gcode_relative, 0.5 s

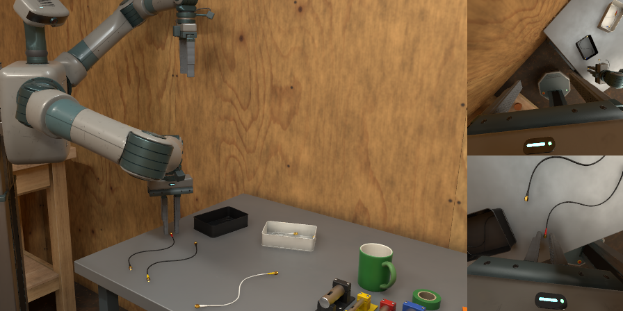R 422 -264 20, 0 0 -100, -100 -4 0, 21. L 539 84 463, 0 0 -100, 0 -100 0, 128. Camera 225 -1673 625, 26 93 -25, 96 -26 1

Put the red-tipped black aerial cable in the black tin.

T1 G91 G1 X-0.8 Y-0.4 Z-2.0 A0.0 B0.1 C0.0 S0.0
